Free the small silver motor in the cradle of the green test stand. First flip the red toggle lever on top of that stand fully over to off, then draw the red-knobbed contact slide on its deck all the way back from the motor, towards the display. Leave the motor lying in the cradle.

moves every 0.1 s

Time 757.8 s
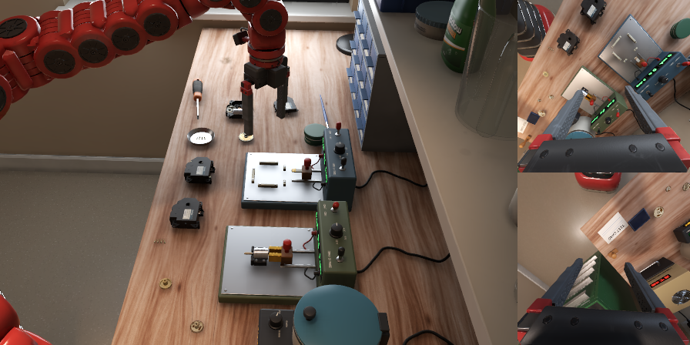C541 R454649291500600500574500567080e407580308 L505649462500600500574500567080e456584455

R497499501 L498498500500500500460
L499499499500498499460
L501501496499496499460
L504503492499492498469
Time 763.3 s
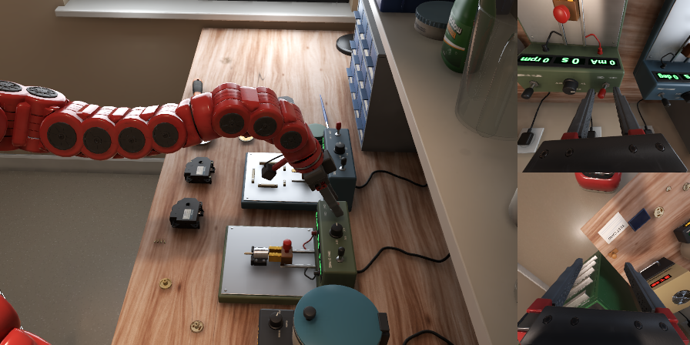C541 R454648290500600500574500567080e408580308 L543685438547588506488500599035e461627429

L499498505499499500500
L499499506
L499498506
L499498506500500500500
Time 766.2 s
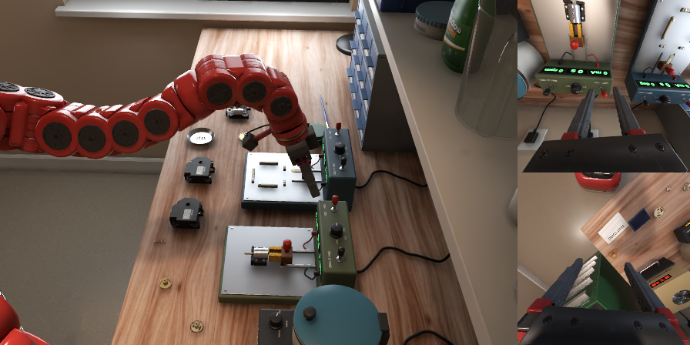C541 R454648290500600500574500567080e408580308 L528673440533594504487500599035e459621429

L478493494499501508500
hold
hold
L496499499
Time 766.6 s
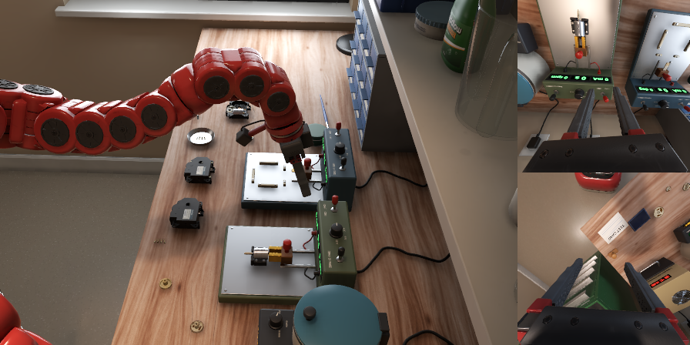C541 R454648291500600500574500567080e408580309 L525672439528596503488500599035e458618429

L497499499
hold
L496501497
L494506493500500501500
L491514485e497514482
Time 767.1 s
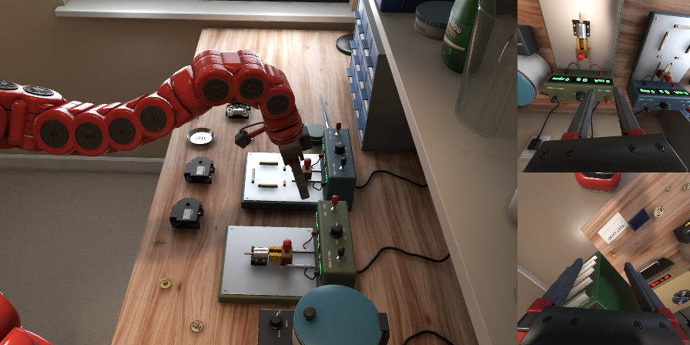C541 R454648291500600500574500567080e408580309 L524673438527596503488500599035e458619428

L486524477500500502500e495525466
L482532471500500502500e495535454
L479537467500500503500e493537451
L480538470e491532458
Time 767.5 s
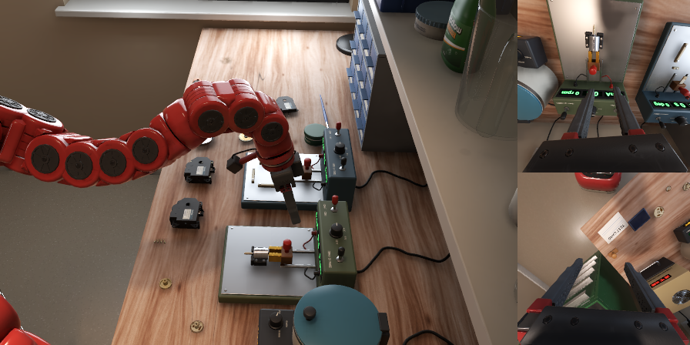C541 R454649290500600500574500567080e408580309 L519684429525597502488501599035e456628416

R496499501 L485534477
L490532485
L495529493
L497529496
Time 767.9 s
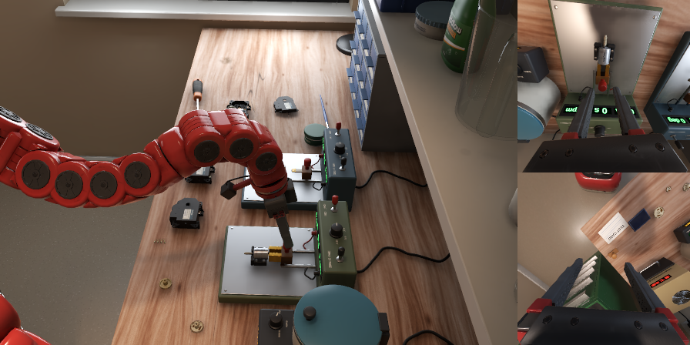C541 R454648290500600500574500567080e408580309 L516695424524597503488500599035e453636408

L499526498
L500519499500500500500
hold
hold
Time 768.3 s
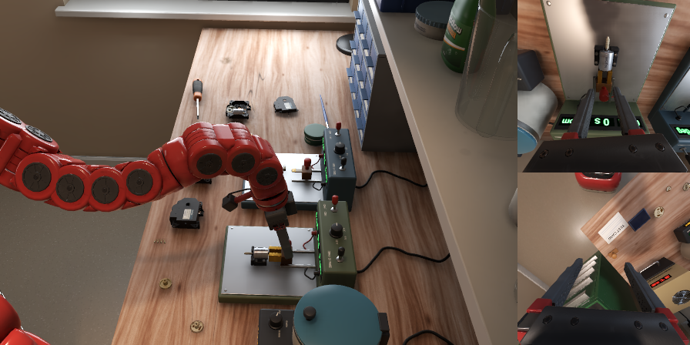C541 R454648290500600500574500567080e408580309 L516701423523597503488500599035e453640408

hold
L498499500500500500465
hold
hold
hold
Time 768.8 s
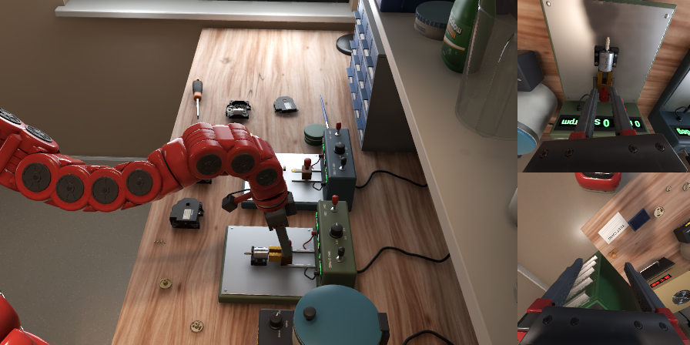C541 R454648290500600500574500567080e408580309 L516701423523597503488500599018e453640408

L499498500
hold
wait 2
L500498500
L502498500
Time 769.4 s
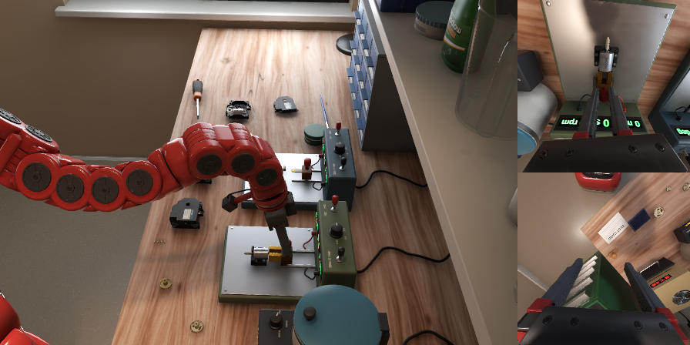C541 R454648290500600500574500567080e408580309 L516701423523597503488500599017e453640409

L504498500
L506498500
L507498500
L506498500
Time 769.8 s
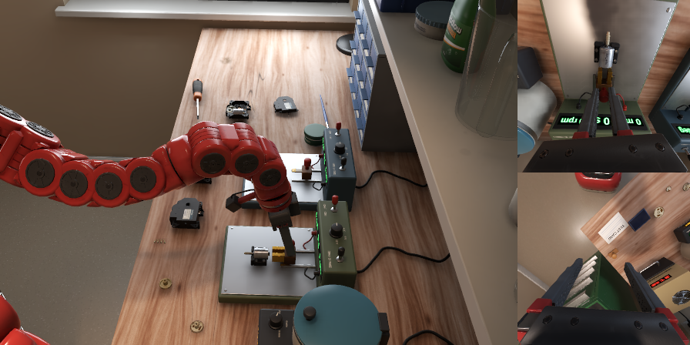C541 R454648290500600500574500567080e408580309 L518701423523597503488500599017e454639411

L506498500
L506498500
L507498500
L506498500
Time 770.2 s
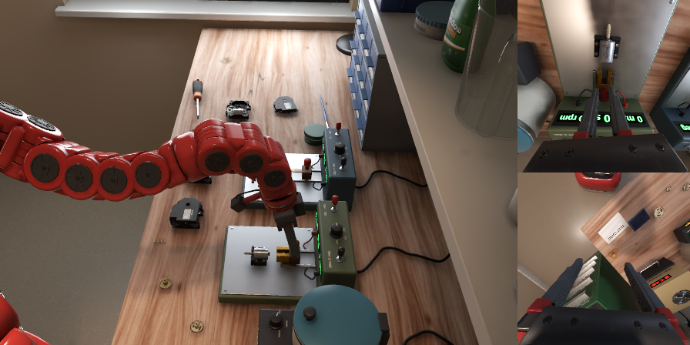C541 R454648290500600500574500567080e408580309 L521701423523597503488499599017e456638413

L505498500
L503498500
L501498500
L502498500
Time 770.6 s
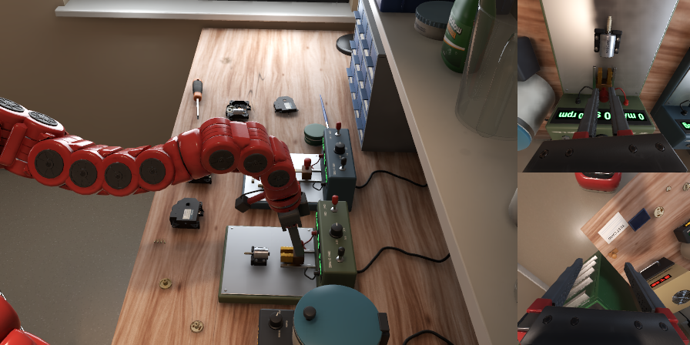C541 R454648290500600500574500567080e408580309 L522701423523597503488500599017e457637415

L503498500
L504498500
L499499500500500500500
L499498500500500499500
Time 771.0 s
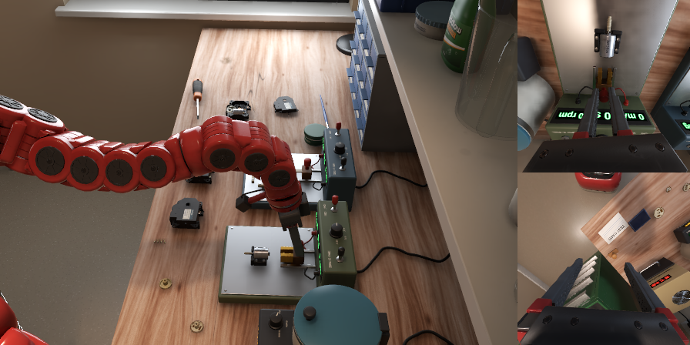C541 R454648291500600500574500567080e408580309 L522701423522597503488500599017e458636416

hold
hold
hold
hold
L500498500500500499524
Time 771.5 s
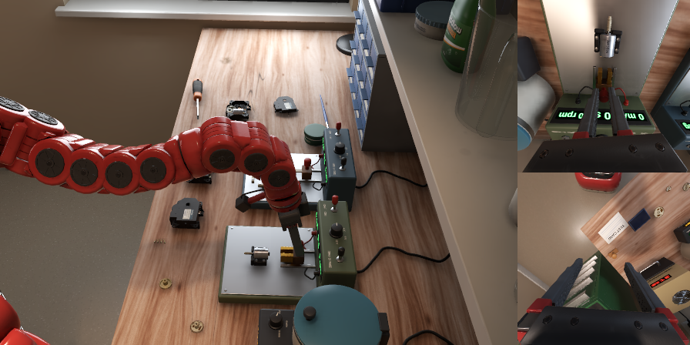C541 R454648290500600500574500567080e408580309 L522701423523597503488500599017e457637415

hold
hold
hold
L498498500
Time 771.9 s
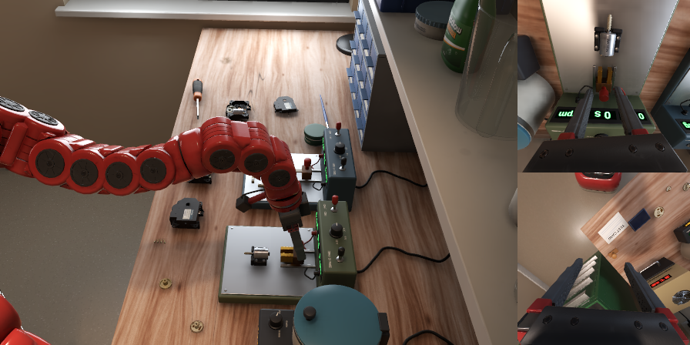C541 R454648290500600500574500567080e408580309 L523701423523597503488500599041e457637415

hold
hold
L495493500500500499505
L492486500500500499514
L486475500
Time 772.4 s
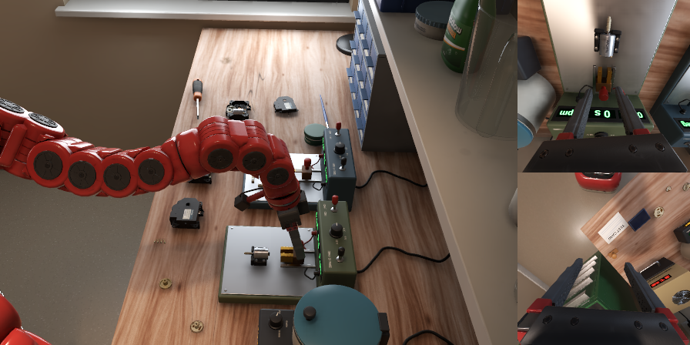C541 R454648290500600500574500567080e408580309 L522700423524597503488500599051e456637413

L481465501500500499517
L474457502
L469452502500500500509
L466454501
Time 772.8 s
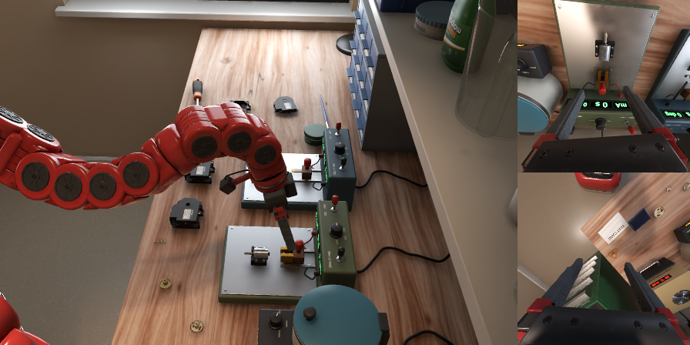C541 R454648290500600500574500567080e408580309 L515687424526597503488500599077e453634405

L469456500500500501504
L474465500
L481474500
L488484501
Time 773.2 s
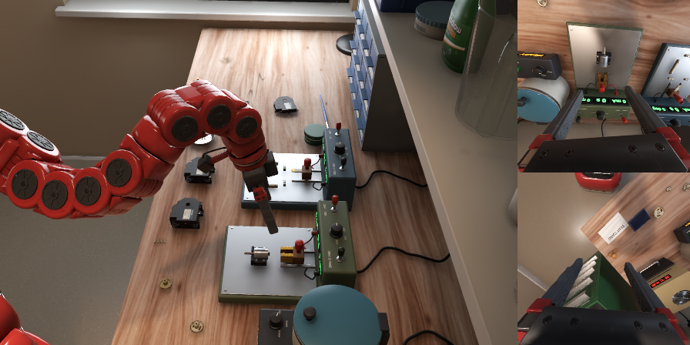C541 R454648291500600500574500567080e408580309 L507676424526597502488501599080e450627399

hold
hold
hold
hold
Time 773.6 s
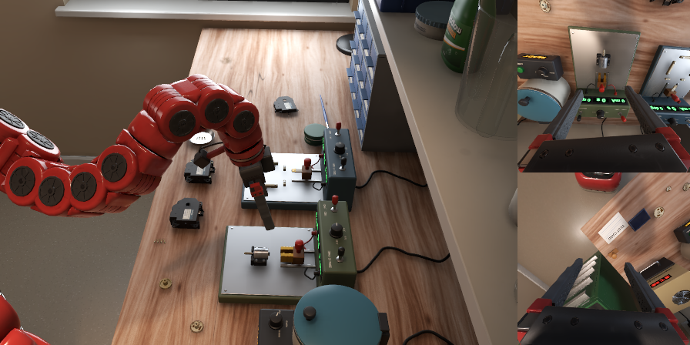C541 R454648290500600500574500567080e408580309 L505674424525597503488500599080e450625398

hold
hold
hold
hold
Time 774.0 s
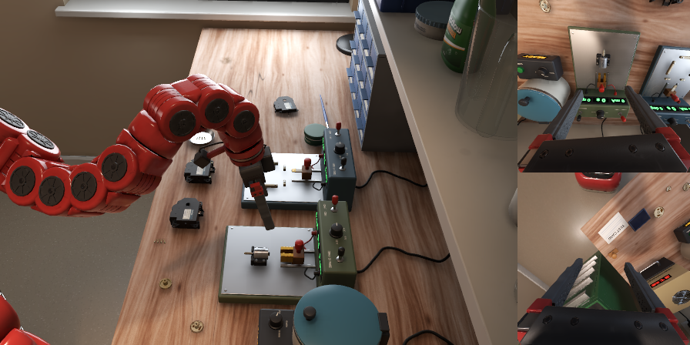C541 R454648290500600500574500567080e408580309 L505674424525597503488500599080e450625398

hold
hold
hold
hold
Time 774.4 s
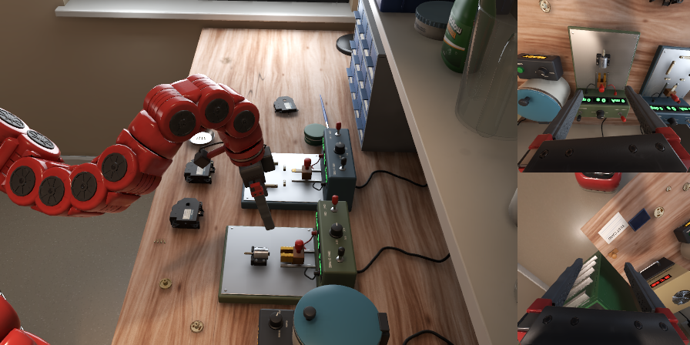C541 R454648290500600500574500567080e408580309 L505674424525597503488500599080e450625398

done
